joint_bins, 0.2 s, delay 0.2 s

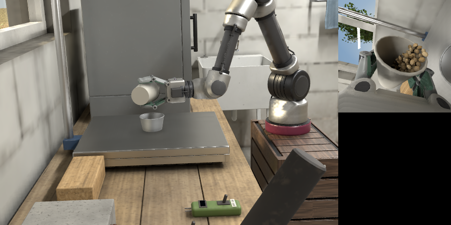R joints -36 23 133 29 -69 80, 832 128 182, 99 16 0, 0 2 -100, 74. Camera 744 1703 528, 0 -97 -26, -100 1 -4

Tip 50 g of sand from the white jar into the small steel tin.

125 130 124 132 130 125 159
